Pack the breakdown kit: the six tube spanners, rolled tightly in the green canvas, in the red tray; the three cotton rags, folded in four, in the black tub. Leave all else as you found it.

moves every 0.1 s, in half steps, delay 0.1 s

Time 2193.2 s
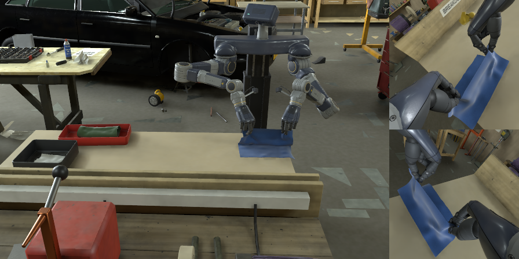C525 R566712677506599514538510408000t514539625i524550626m506550627r490543556l478542551e485652735 L610711674495599514549490587000t512460624i522453625m503450627r490457556l478458551e680702725

R500506492507504501500 L501508490508496497500
R499510486511504502500e519496479 L499512483511496497500
R499512483514504502500 L499514480514496497500
R499512480516506501500 L501512479515494498500
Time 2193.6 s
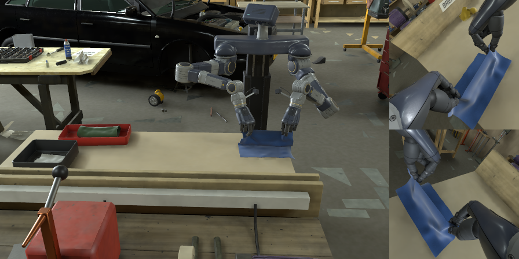C525 R566714674505598520536517408000t514539625i524550626m506550627r490543556l478542551e488651731 L610714671497598521546483587000t512460624i522453625m503450627r490457556l478458551e677700721

R499514480516506501500 L499512480515494498500
R501514482517506502500 L499516483515494495500
R499514483517506502500 L501516482515494495500
R499514483514504502500 L501516482514496497500
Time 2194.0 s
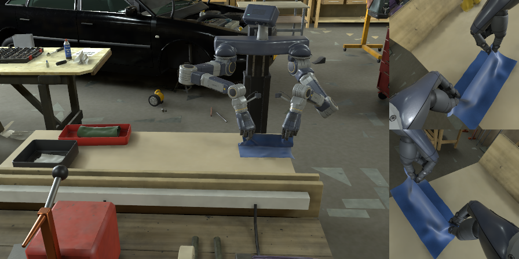C525 R566717670505594533531530410000t514539625i524550626m506550627r490543556l478542551e494654726 L610717667499594533542471586000t512460624i522453625m503450627r490457556l478458551e674696717

R501516484513504501500 L499516483513496498500
R501518484511506500500 L499518483511496500500
R499518486513506498500 L501518484511494500500e488486489
R499518486514504499500 L499518486511494500500
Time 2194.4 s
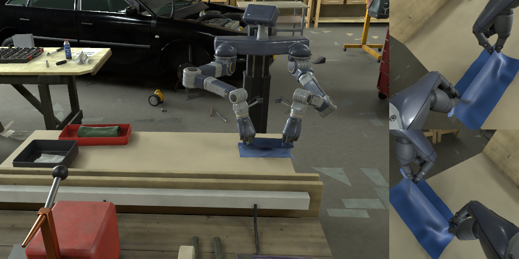C525 R566721666507591542528539412000t514540625i524550626m506550627r490543556l478542551e498657722 L610721663499590543539461584000t512460624i522453625m503450627r490457556l478458551e671694715

R499520486513504501500 L501520484513496498500
R499520486513504501500 L499522486514496499500
R499520486514504499500 L501522487514496499500
R500520489508504500500e524512486 L500522489510496498500
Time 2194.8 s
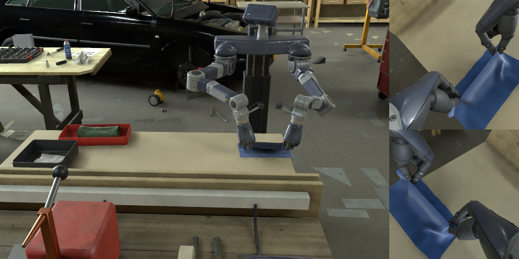C525 R565726663508585551525548416000t514540625i524550626m506550627r490543556l478542551e504660718 L609725660498585552535452580000t512459624i522453625m503450627r490457556l478458551e667691712

R500520492504502501500e519506488 L501520490504498498500
R500520494504500501500 L501520493503500500500e488498495
R501516493 L500518494503500500500e490494496
R500512494501500501500 L498514496501500499500
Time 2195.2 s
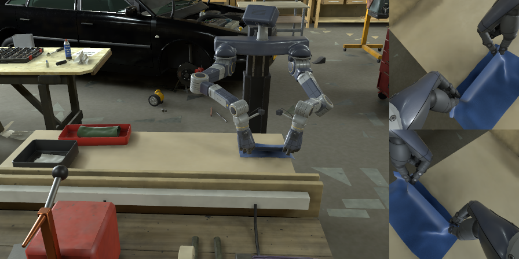C525 R565730661509583555524552418000t514540625i524550626m506550627r490543556l478542551e507661716 L610730657498583556534448578000t512459624i522453625m503450627r490457556l478458551e664690711

R499510499 L500512500
R500502500
R501498501500500500500
hold
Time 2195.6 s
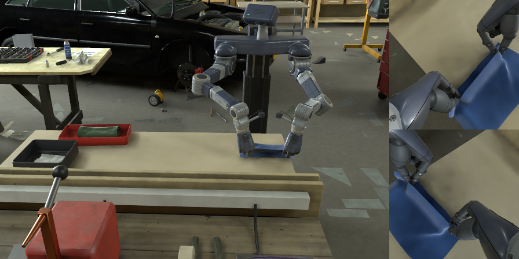C525 R565732660508583556524553418000t514540625i524550626m506550627r490543556l478542551e508662716 L609732657498583556534447578000t512459624i522453625m503450627r490457556l478458551e664691711

hold
hold
R499498504t503524490i496488495m499488492 L500498503t505480492i499508496m502512492
R497496506t502511495i499497498m499498495r500499502l501498502 L500496506t504492497i501497501m502503496r500501502l501502503
R499496507t502497499i500510501m502508498r500498507l501498506 L503494508t503505500i501489501m502492498r500502505l501502506
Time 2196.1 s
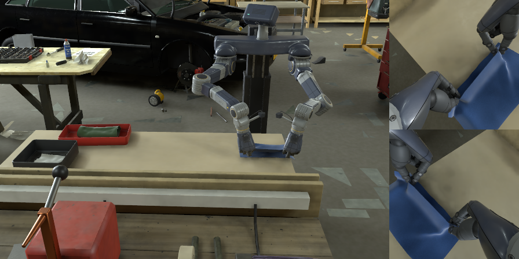C525 R565732660508582556524553419000t513540625i523550626m502550627r490543556l478541551e508662716 L609732657498583556534447578000t513459624i523452625m502451626r490458556l478458551e664691711

R499494507t502491499i500512500m503511499r500498505l500499505 Lt502510501i500490500m503488500r500502509l501502507
R499494507t501489500i500513500m502511500r500499503l500499503 L503496506t501512502i500488499m503489500
R499496507t500492500i500506499m501506500r500500502l500500502 L502496507t500507501i500493500l500501503
Rt500498500i500501499r500500502 L502496507t500502500m501498500r500500502
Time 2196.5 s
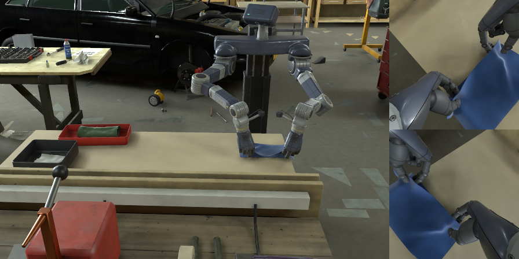C525 R565731662508582556524553419017t515531624i524564626m506563625r490540562l479539557e507662716 L610731658498583556534447578016t515469625i524437625m507437625r490460565l479461559e665691712

Rm500499500r500500502l500500502 Ll500500501
R500498503i500499500r500500502l500500502 Li500501500
Rr500500502
Rr500500502
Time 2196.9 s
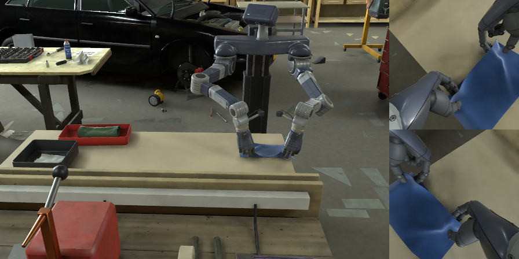C525 R565731662508582556524553419016t515531624i524563625m506562625r490540566l478539559e507662716 L610731658498583556534447578016t515469624i523438626m507437625r490460566l479461560e665691712

hold
hold
R500498494 L501498493
R499498486 L501498484
R498498479 L501498479
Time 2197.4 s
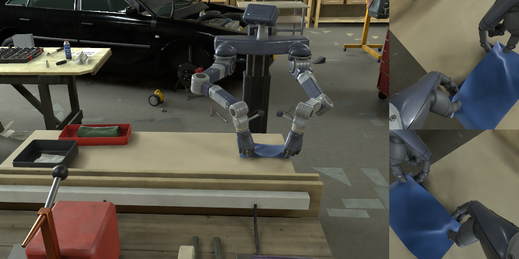C525 R565731660508582556524553419016t515531624i524563625m506562625r490540566l478539559e508662716 L610731656498583556534447578016t515469624i523438626m507437625r490460566l479461560e664690711

R496498475 L500498476
R495494473 L503494473
R495492473 L503492473
R495488476 L505488474
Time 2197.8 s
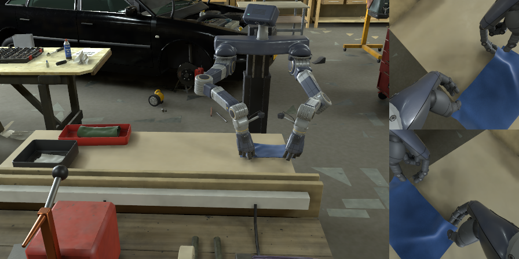C525 R563730654508582556524553419016t515531624i524563625m506562625r490540566l478539559e513662713 L611730650498582557534447578016t515469624i523438626m507437625r490460566l479461560e660686708

R496484480 L506484479
R497478486492496500500 L514480485492504500500
R498476493486492501500 L517476494483508501500
R500476500482492502500 L521476503480510501500
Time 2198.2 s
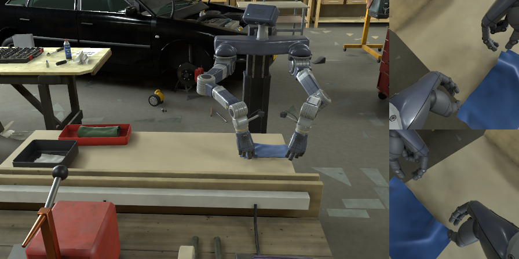C525 R563726650507585552526549417016t515531624i524563625m506562625r490540566l478539559e513661713 L613726646500586552536452580016t515469624i523438626m507437625r490460566l479461560e661684707

R503476506482490502500 L521476506479512502500
R502476507480490501500 L521476506479512502500
R500476506480490501500e472484515 L521476506480512501500
R502478507480490501500e475482512 L522476509480514501500
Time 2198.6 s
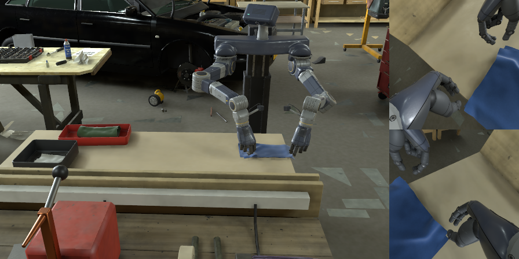C525 R563721650502592539532537413016t515531624i524563625m506562625r490540566l478539559e507657716 L618721646503593537544465583016t515469624i523438626m507437625r490460566l479461560e669687711

R505480510482490502500e478486512 L522478512479514502500
R509480514485488502500e482492511 L522480515482514505500
R513480515487488499500e486494509 L522484520485514508500
R515484516490488499500e493492505 L519488526485514508500
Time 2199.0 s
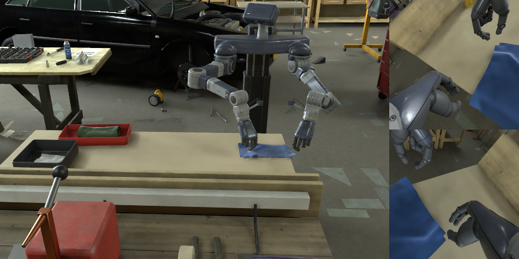C525 R564717652499596528539526412016t515531624i524563625m506562625r490540566l478539559e502654719 L622717649503597523554479582016t515469624i523438626m507437625r490460566l479461560e677691717

R516486518493488499500 L517488529486516509500e532524527
R515486519494488500500 L517488529488516508500
R515486519494490500500 L517488529488514508500
R516488521494490500500 L515492531489516509500
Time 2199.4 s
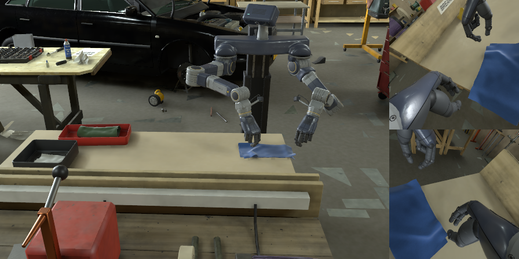C525 R568715655496597523547522414016t515531624i524563625m506562625r490540566l478539559e500652720 L626715654499599513564491576016t515469624i523438626m507437625r490460566l479461560e683697723

R518488519493488499500 L517490529488516508500
R518488519493488499500 L518492528488514508500
R518488519494488500500 L517492529488514508500
R516486518494488500500 L517490529488516508500
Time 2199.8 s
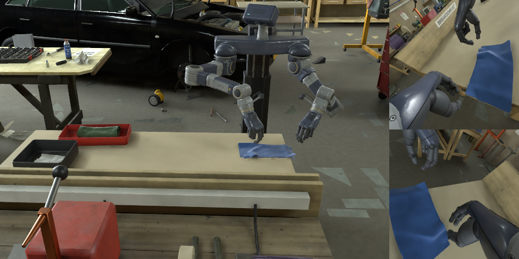C525 R572712659495598517554517418016t515531624i524563625m506562625r490540566l478539559e499652721 L630714660494600503572502569016t515469624i523438626m507437625r490460566l479461560e687703731

R516488521493488499500 L515490528489516509500
R516488521493490499500 L517490526489516509500
R515488519494490500500 L517490529488516508500
R516488518494490500500 L515492528488514508500
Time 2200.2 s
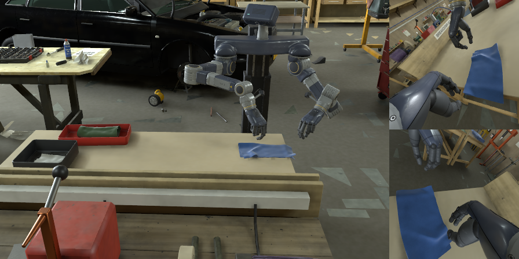C525 R575710662494599512561513422016t515531624i524563625m506562625r490540566l478539559e498651722 L633711665487599495580513559016t515469624i523438626m507437625r490460566l479461560e689707738

R515488516494490500500 L515494525490512507500
R510492512494492500500 L511494518493510505500
R506494508 L508494512494506503500
R503496506499498499500
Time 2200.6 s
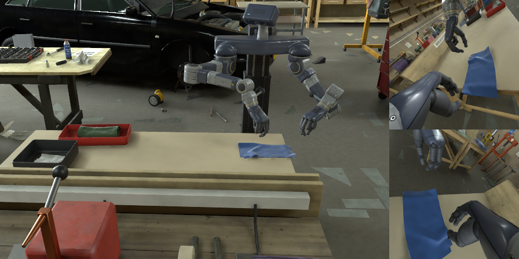C525 R578708665493599508565511425016t515531624i524563625m506562625r490540566l478539559e498650722 L635710669483598489583520552016t515469624i523438626m507437625r490460566l479461560e689710743

hold
hold
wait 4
L497500503
hold
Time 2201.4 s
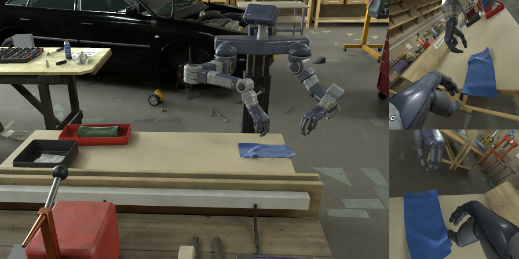C525 R578708665493599508566510425016t515531624i524563625m506562625r490540566l478539559e498650723 L635710669483598489583520552016t515469624i523438626m507437625r490460566l479461560e689710743

hold
hold
R496502502t500503500i500496500m500496500 L499504507497504506500t500505500i500495500m500495500
R496504502500498500500 L498510511495508512500
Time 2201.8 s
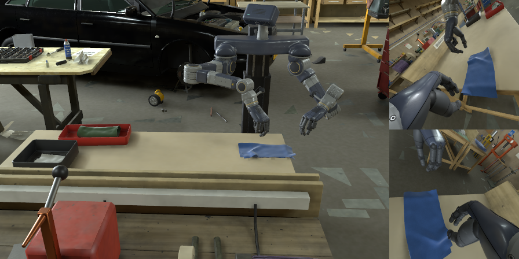C525 R578708665493599508566510425014t515532624i524562625m506561625r490540566l478539559e497651723 L635711669481598489583522551018t515470624i523437626m507436625r490460566l479461560e689711744

R494506500t500503500i500496500m500496500 L498514514492512514500
R494506500500498500500t500499500i499500500m500499500 L496516516492514517500
R492508500500496500500t500505499i499497499m500497499r500500499l501500499 L496518519494514519500
R492508500t500502500i500499500m500499500r500499500l501500500 L496518519491514519500
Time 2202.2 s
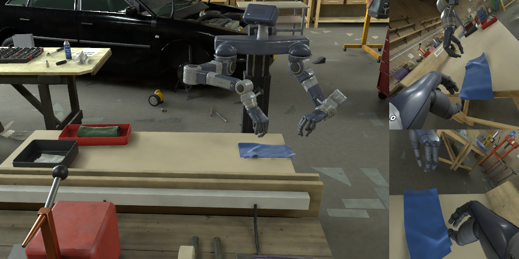C525 R576710664493599508568510427008t515535624i523558625m506557625r490540566l479539559e497652723 L634714672468594486584535541026t515474624i523433626m507432625r490460566l479461560e685717751

R492508500500498500500t500504499i500498499m500498499r500500499 L495520517491516519500
R493508502t501511496i499494498m500494497r500500497l500500498 L495520517492516520500
R494508500500498500500t500501500i500499500m500499500r500501500l500499500 L496520519492514520500
R494508500500496500500t501505499i500498500m500498500r500500499l500500499 L496520519492514517500
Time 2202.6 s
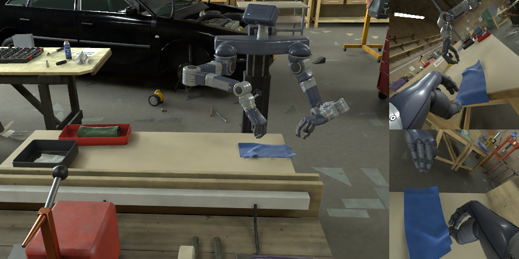C525 R575712664493599508569510428000t516542622i523554624m506553623r490540564l479539558e496654724 L632719676452587485582550529026t515474624i523433626m507432625r490460566l479461560e680721756

R492508500t501510496i499496498m499496498r500500497l500500498e500500500 L495520517492514517500e491508513
R492508500499498501500t499495502i501503501m500503501r500500501l500500501 L494520516494514519500
R489508500499498501500 L492522514496512516500
R486512501500498500500r500500502l500500502 L489524515496510513500
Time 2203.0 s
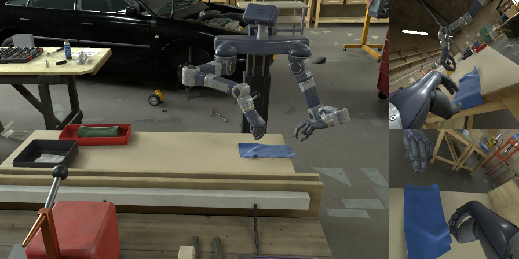C525 R573714664492599507570511429002t515539623i523557625m506555624r490540565l479539559e495654724 L631723679440579486577561518026t515474624i523433626m507432625r490460566l479461560e678724759

R484514499500498500500t500497501m500502501r500500501l500500501 L489524515498508511500
R486512501500498500500 L491524513498508511500
R486512501500498500500 L491526513499510513500
R486512501500498500500 L491524513498510514500
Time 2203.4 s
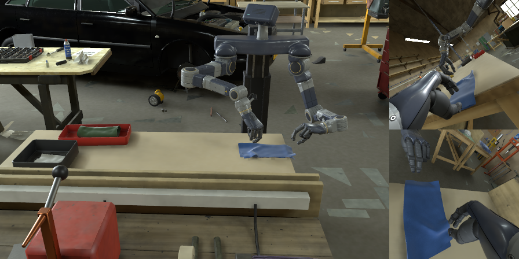C525 R570717663492599507571511430006t515536624i524558625m506557625r490540566l479539560e494657726 L628729682432572489572569512026t515474624i523433626m507432625r490460566l479461560e675725761

R487512499500498500500 L491524513498508511500
R487514499500498500500 L491524513498506511500
R484518499 L492524509498504509500
R483520498 L493522505499502504500
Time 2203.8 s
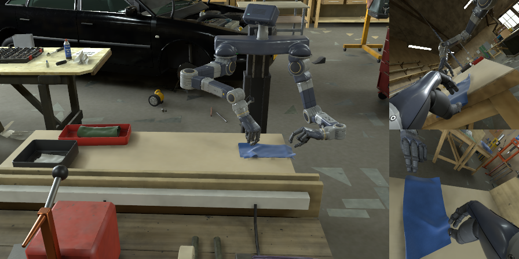C525 R567720663492599508572511431006t515536624i524558625m506557625r490540566l479539560e492659727 L626734684426566491566575507026t515474624i523433626m507432625r490460566l479461560e672726761

R483520495 L492520503500502503500
R483520495 L490516502499500504500
R484518496 L483508504500500503500
R489514498 L475502504
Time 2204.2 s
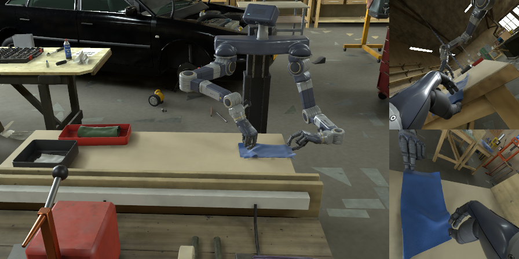C525 R563725661492599507572511431006t515536624i524558625m506557625r490540566l479539560e491663728 L623737684424564491564577507026t515474624i523433626m507432625r490460566l479461560e671727762

R491512498e500502500 L475496504500500500500
R493514499 L480492504
R496512499 L489488503
R497508500 L496490502
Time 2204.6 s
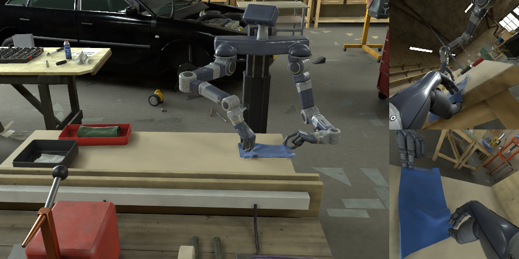C525 R561728660492599507572511431006t515536624i524558625m506557625r490540566l479539560e491664728 L619736684424564492564577507026t515474624i523433626m507432625r490460566l479461560e669728762

R499504501 L499494501
hold
hold
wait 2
L500494503500500497500
